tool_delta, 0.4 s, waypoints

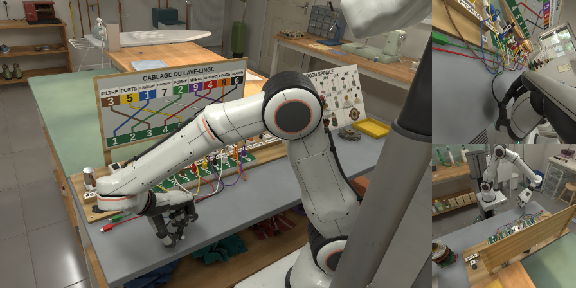R -56 704 652, 40 91 -13, 35 -2 94, 2, tips 24 49 154, 26 81 157, 9 64 89, -14 61 80, -31 59 73. Base. Camera 727, 3 51 86, 100 -6 0

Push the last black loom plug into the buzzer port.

R488517511473502449498t500506497i501494497m500500500r500500500l501500501 B500500500
